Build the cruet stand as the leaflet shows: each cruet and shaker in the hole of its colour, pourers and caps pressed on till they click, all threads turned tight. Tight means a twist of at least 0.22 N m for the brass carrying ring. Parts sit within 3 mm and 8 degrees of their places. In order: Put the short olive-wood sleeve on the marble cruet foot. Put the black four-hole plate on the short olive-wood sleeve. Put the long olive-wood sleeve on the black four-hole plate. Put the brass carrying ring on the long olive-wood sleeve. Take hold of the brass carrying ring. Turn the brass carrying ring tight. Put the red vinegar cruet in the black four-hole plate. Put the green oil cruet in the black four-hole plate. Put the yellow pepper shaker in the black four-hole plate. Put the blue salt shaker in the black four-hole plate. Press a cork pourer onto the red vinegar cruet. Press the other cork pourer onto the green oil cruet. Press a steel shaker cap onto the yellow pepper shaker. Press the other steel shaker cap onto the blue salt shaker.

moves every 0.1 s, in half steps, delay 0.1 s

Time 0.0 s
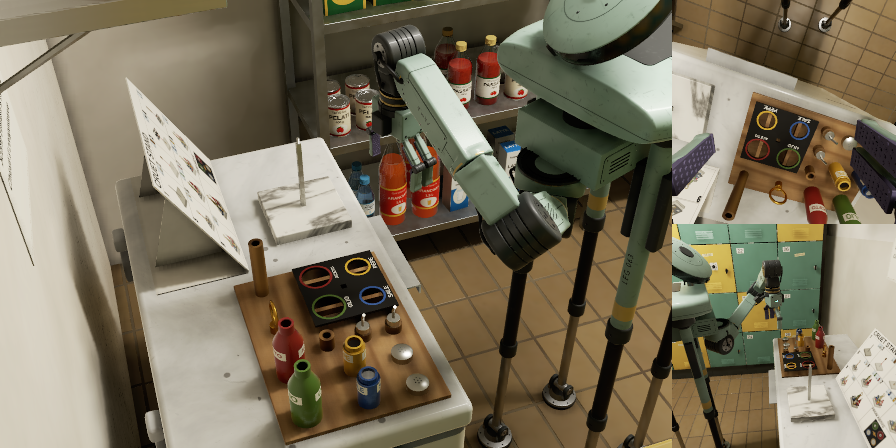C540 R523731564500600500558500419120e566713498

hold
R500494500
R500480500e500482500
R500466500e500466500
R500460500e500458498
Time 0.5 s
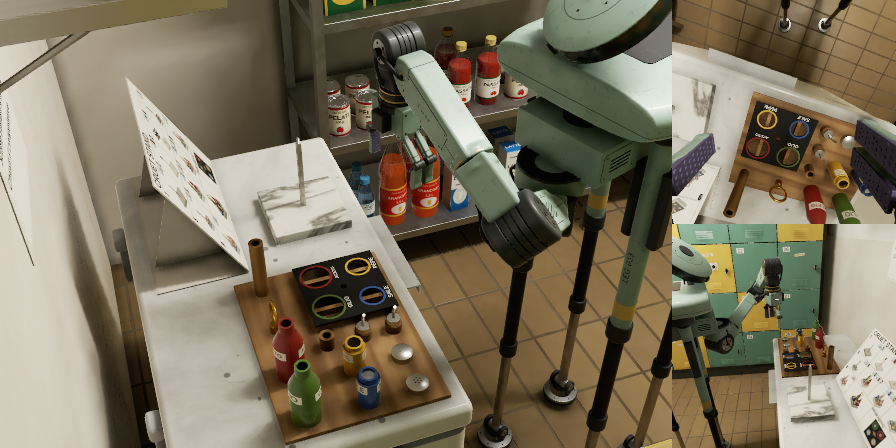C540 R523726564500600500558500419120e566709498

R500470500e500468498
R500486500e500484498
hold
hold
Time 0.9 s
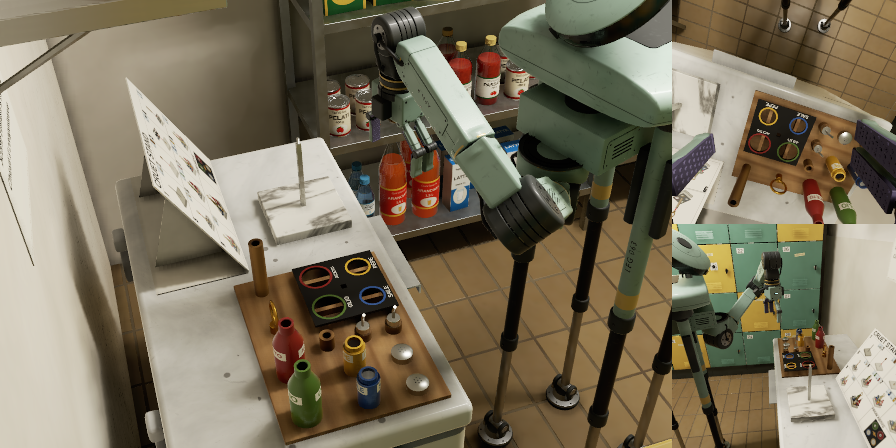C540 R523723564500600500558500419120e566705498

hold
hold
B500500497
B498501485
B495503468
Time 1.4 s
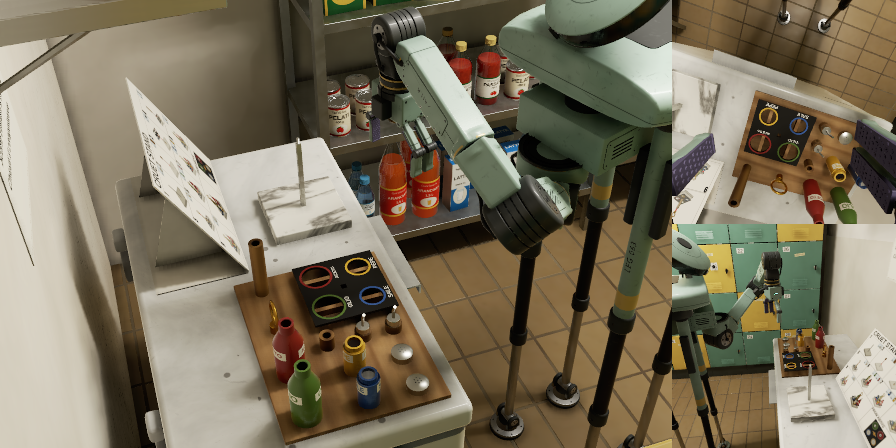C540 R522723566500600500557500418120e565705499

B493506452
B492507441
B491507435
B491507435
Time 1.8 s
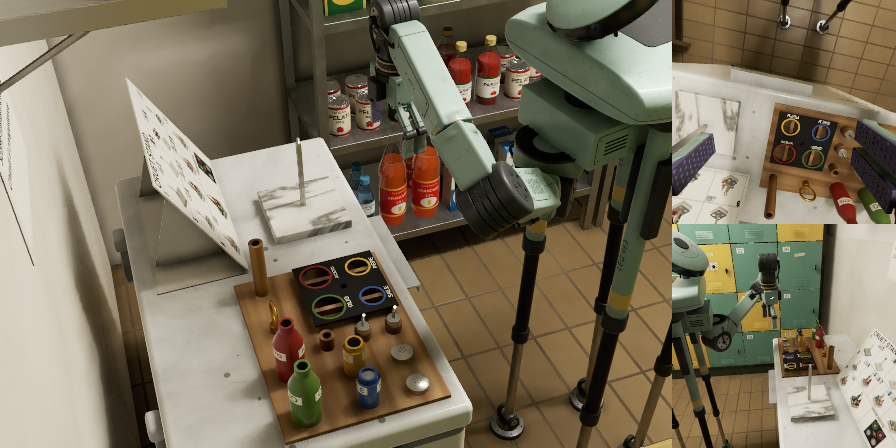C540 R522723585500600500544500410120e553705512

B491506441
B493505453
B496503470
B499502487
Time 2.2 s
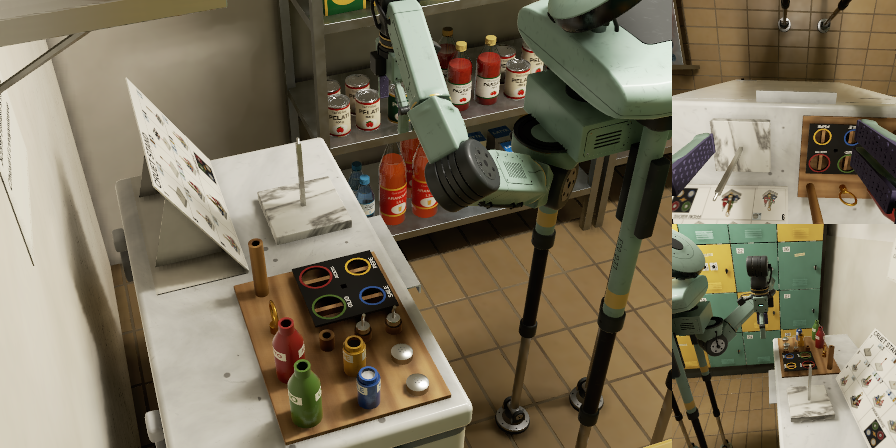C540 R525723602500600500530500405120e545705525

hold
hold
hold
hold
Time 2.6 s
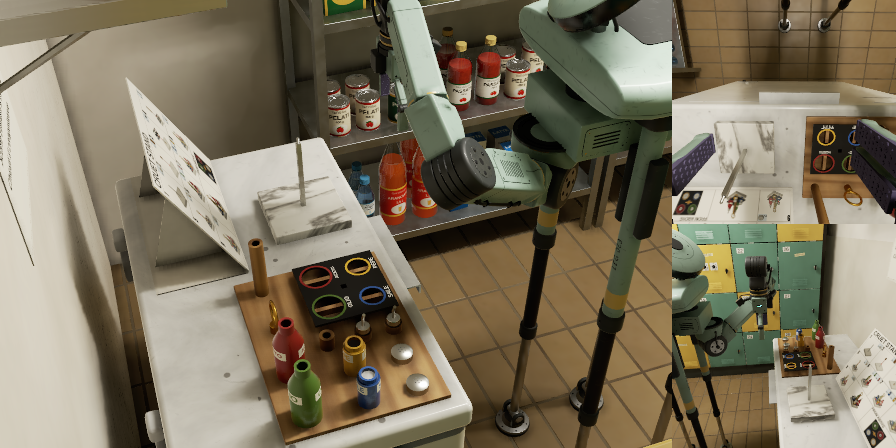C540 R525723602500600500530500405120e545705526

R497510484500492496460
R493520465503480494460
R485534438505464488460
R479542416507452485460
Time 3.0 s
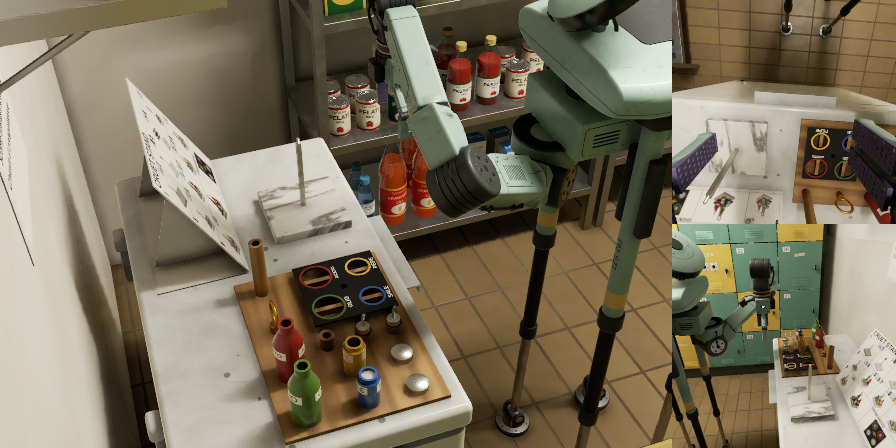C540 R523727595504600502543500410110e548709520

R473546399512444483460e585532429
R469544391514440483460e600524435
R466538389513440485460e587532445
R461536390515442487462e580526459
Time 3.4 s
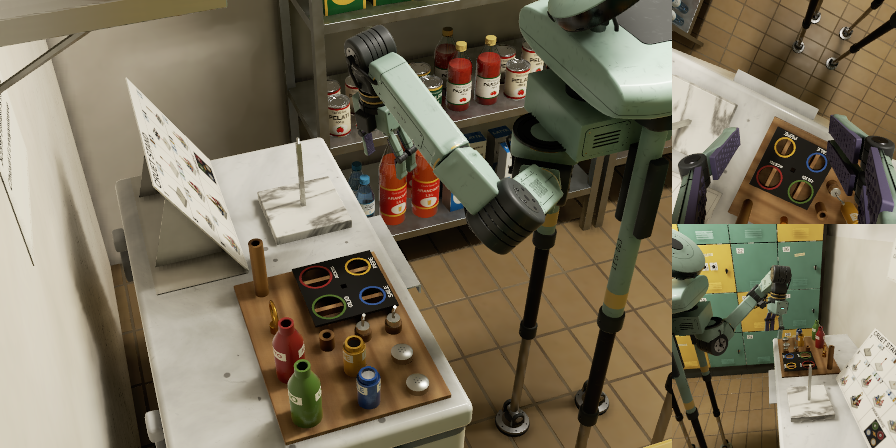C540 R517736573513598516576500436074e566717506

R459534392515444489500e579514469
R460534388517442491500e571520474
R458536388519440494500
R457538390518442496500
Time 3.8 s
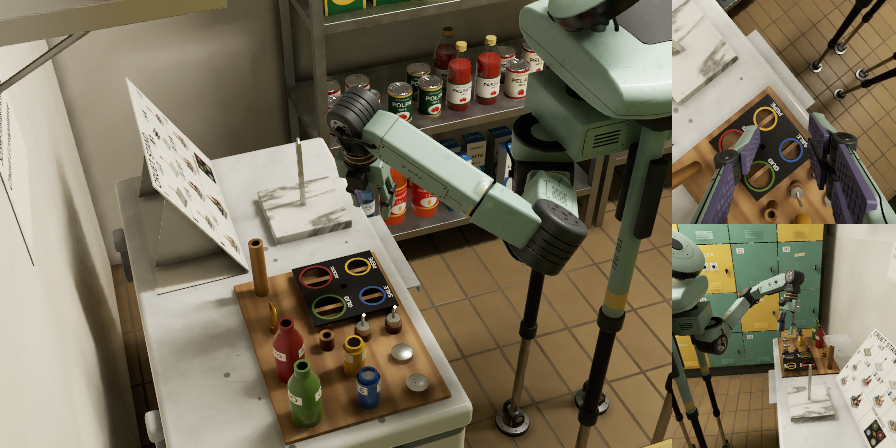C540 R509743550510594534596500472046e580722500

R459540390518440498500
R463544392520438500500
R465550393520436504500
R469556399520436506500e562550485
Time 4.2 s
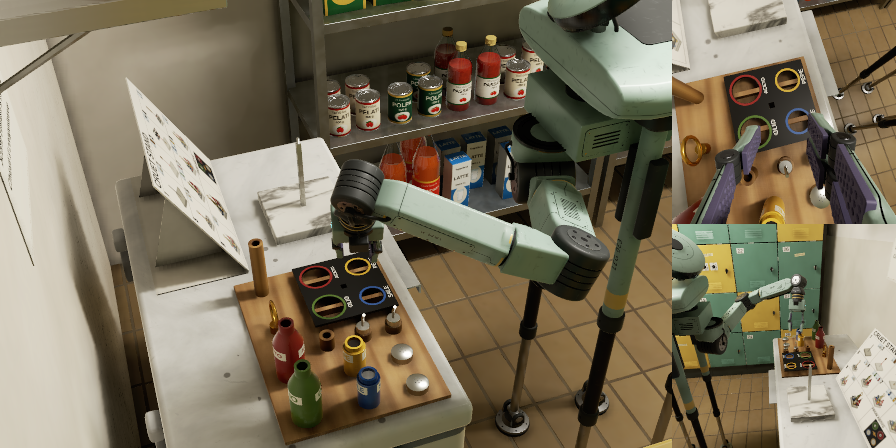C540 R501752527493587548599499516046e589733496

R476568406519432508500e571558488
R483576420519432510500e579566493
R487584443517436512500e586568500
R487578469513446513500
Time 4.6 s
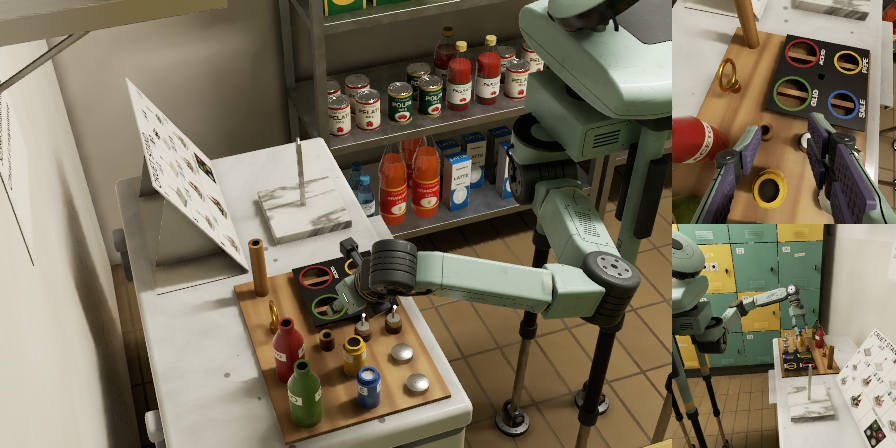C540 R497768510463579550580499560046e605746495

R487560493509464511500
R485540507505480507500
R491518511502492502500
hold
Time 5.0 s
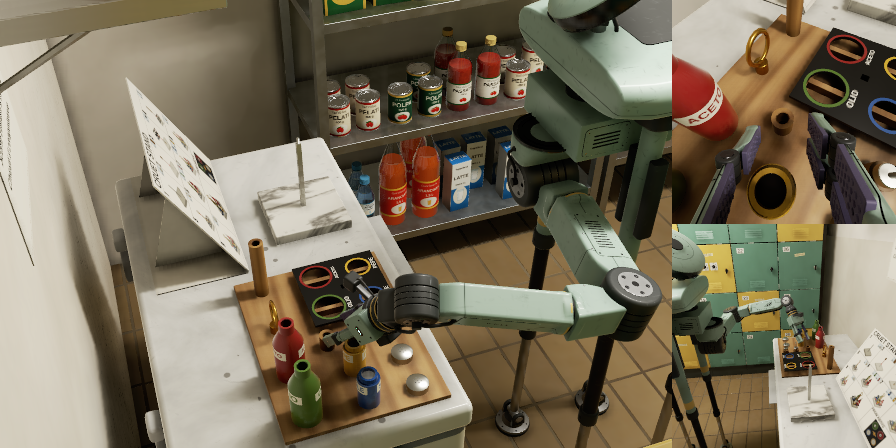C540 R495778510451574546568499574046e612753496

R500500502
hold
R498502502
R489512507498500500500
R481524512
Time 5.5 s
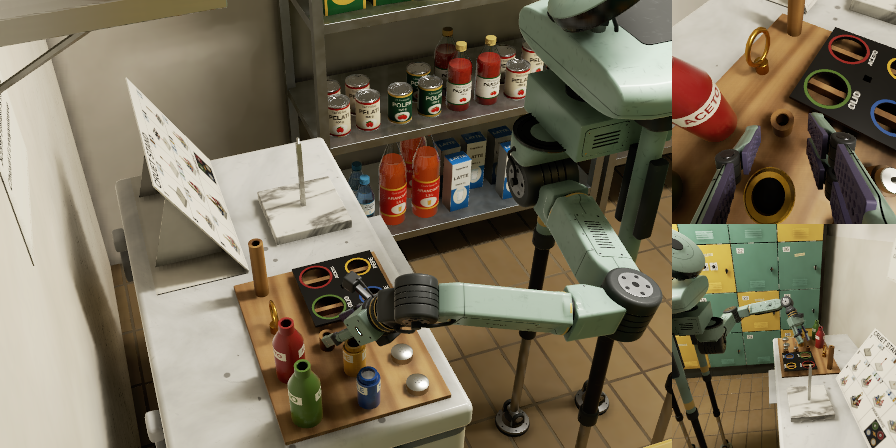C540 R494779510451574545567500574046e611753496

R477532516
R478532518500500502500
R482526517
R487518511500500500470
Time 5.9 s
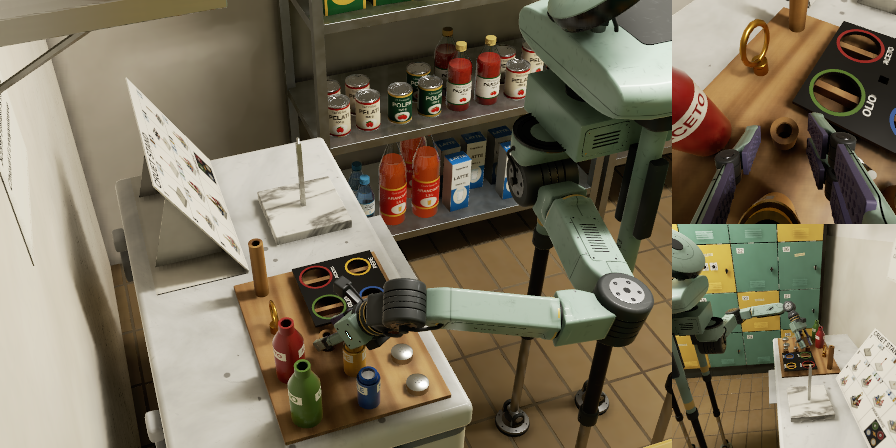C540 R489785514450574545568501574046e608756495

R493510505
hold
hold
hold
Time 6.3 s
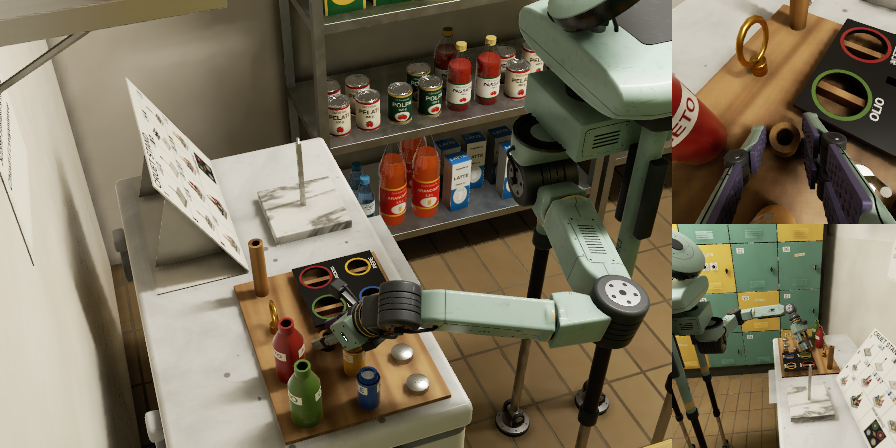C540 R489786514451575545568500574026e607756495

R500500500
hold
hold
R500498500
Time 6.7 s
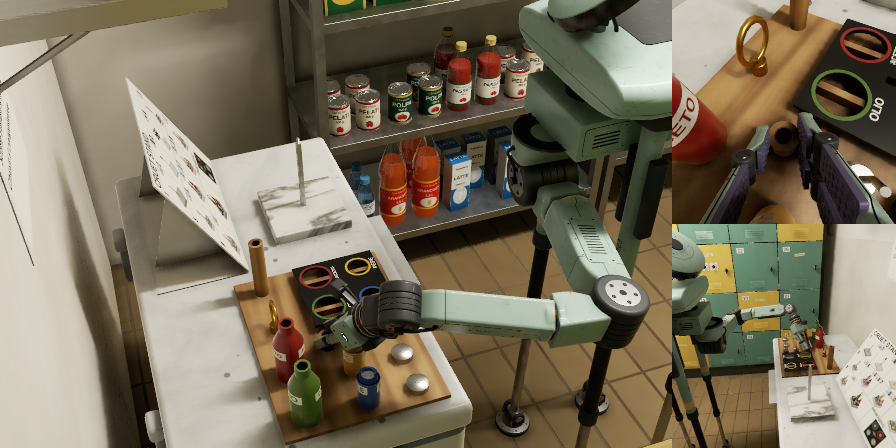C540 R489786514451575545568500574025e607756495

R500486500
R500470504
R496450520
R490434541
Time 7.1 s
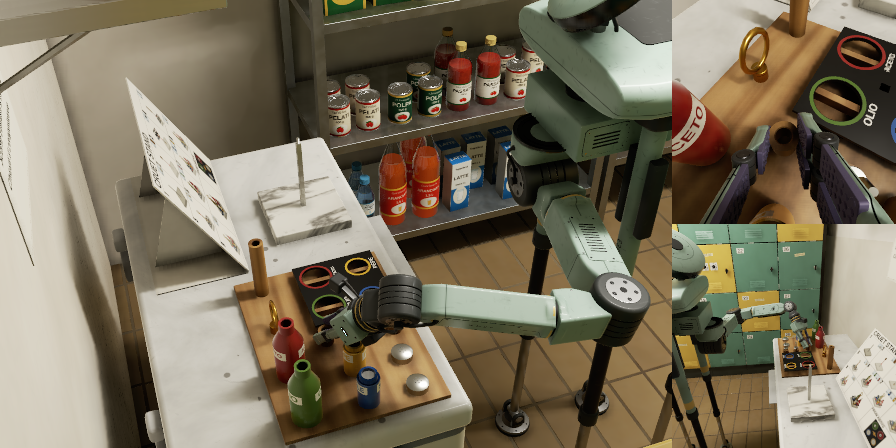C540 R488780516451574545568500574026e607753495

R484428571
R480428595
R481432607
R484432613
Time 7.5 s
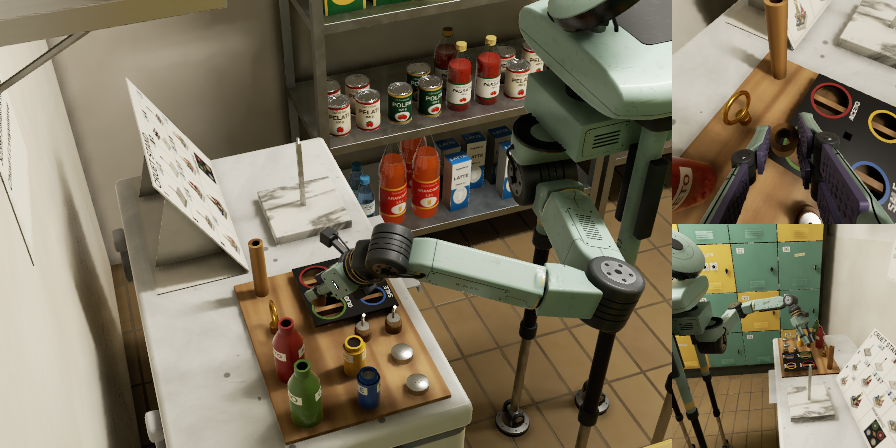C540 R484765534451575545568500574026e601742495

R488432615
R490432616
R490432616e458430516
R490432614e454426522
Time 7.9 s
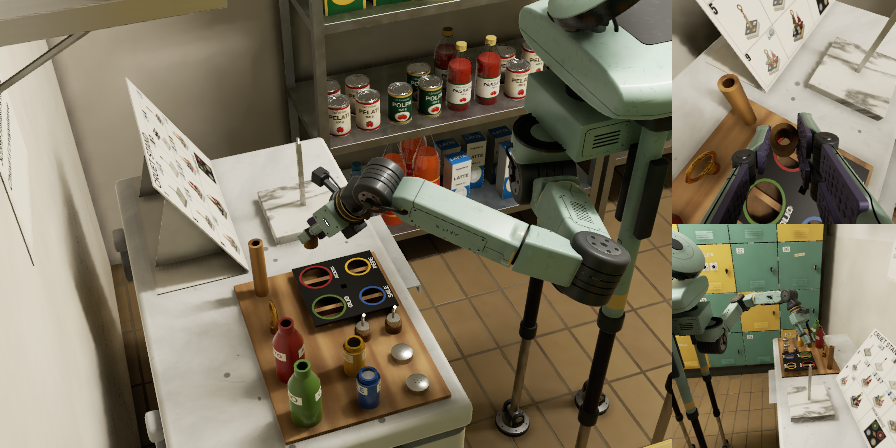C540 R482751558451575545568500574025e593728497

R492434614
R494436616e442448525
R494440618e424470523
R491444620e400496523
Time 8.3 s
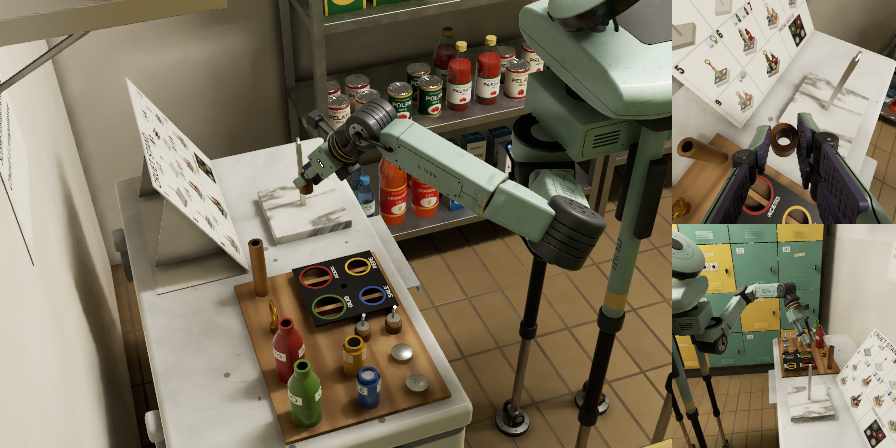C540 R480738582451575545568500574025e580716503

R489454620e391500531
R487464623e388498540
R486488609e402504540
R488510587e425508534
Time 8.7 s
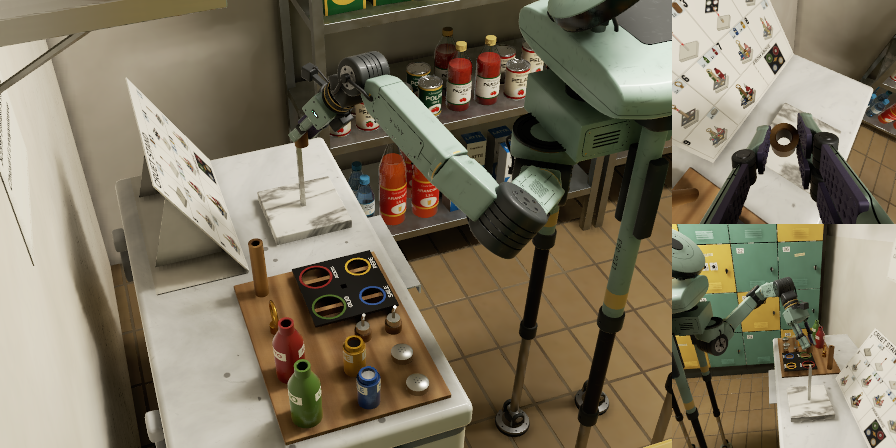C540 R478731607451575545568500574025e557716510

R491526551
R496528524
R499518506
hold
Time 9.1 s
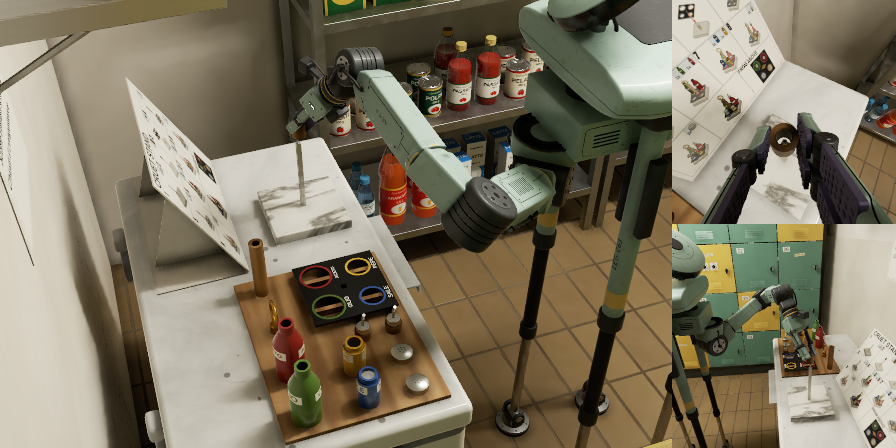C540 R477736614451575545568500574025e552717513

hold
hold
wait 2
R492500499502502500500
R486500497
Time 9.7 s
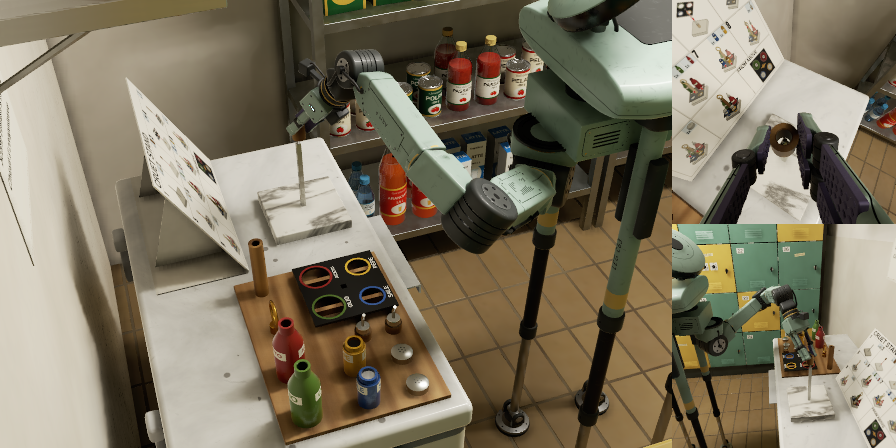C540 R476736614451574545568500573025e552718513

R488500497
hold
hold
hold
